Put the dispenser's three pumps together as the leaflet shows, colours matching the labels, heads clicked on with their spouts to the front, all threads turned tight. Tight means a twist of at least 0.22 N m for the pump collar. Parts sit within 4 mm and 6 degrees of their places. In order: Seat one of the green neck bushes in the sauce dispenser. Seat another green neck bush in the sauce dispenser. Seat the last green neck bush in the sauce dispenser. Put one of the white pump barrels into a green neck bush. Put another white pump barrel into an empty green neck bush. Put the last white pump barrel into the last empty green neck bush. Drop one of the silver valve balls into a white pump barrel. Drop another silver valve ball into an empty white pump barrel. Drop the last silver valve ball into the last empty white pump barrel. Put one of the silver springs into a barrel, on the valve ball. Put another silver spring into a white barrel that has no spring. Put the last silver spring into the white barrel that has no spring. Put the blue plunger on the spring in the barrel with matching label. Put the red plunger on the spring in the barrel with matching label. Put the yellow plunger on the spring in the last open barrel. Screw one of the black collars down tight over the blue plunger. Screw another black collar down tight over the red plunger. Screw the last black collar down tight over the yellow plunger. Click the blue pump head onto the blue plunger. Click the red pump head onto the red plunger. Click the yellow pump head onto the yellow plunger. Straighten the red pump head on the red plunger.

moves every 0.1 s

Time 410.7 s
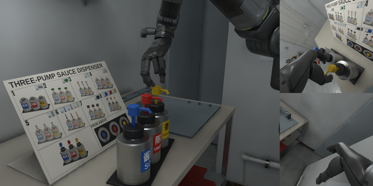C516 R662514628500600500418500558096t515488623i521606624m504606625r487607622l472604602e715478547 L513549457519597487565498576046t514484624i524423625m506423625r490460566l479461559e529464415

L501483499502502503500
L502483499504504506500
L503489500507506508500
L503498500508507510500
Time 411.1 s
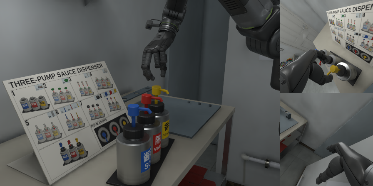C516 R662514628500600500418500558096t515488623i521606624m504606625r487607622l472604602e715478547 L513544458509599493570499572046t514484624i524423625m506423625r490460566l479461559e533461410

L502505500508507510500
L502512499506505507500
L501514500504503504500
L501510500
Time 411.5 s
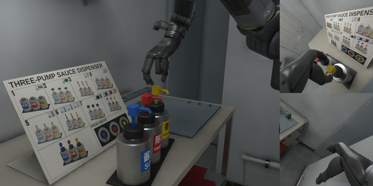C516 R662514628500600500418500558096t515488623i521606624m504606625r487607622l472604602e715478547 L513549458500600500574500567046t514484624i524423625m506423625r490460566l479461559e534462407

hold
L500500500
hold
hold
L501505499500501500500
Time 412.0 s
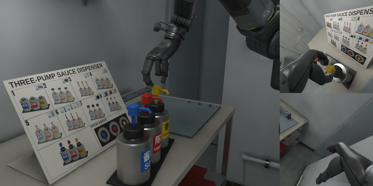C516 R662514628500600500418500558096t515488623i521606624m504606625r487607622l472604602e715477547 L513549458500600500574500567046t514484624i524423625m506423625r490460566l479461559e534462407

L501510498
L502512498
L502511499501500500500
L501507499
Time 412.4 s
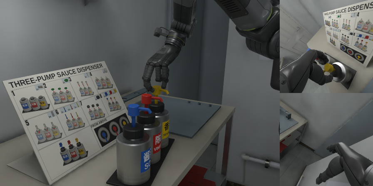C516 R662514628500600500418500558096t515488623i521606624m504606625r487607622l472604602e715478547 L514554457500600501575499567046t514484624i524423625m506423625r490460566l479461559e532464408

hold
hold
hold
L501499500t501495500i500504500m500504500
hold
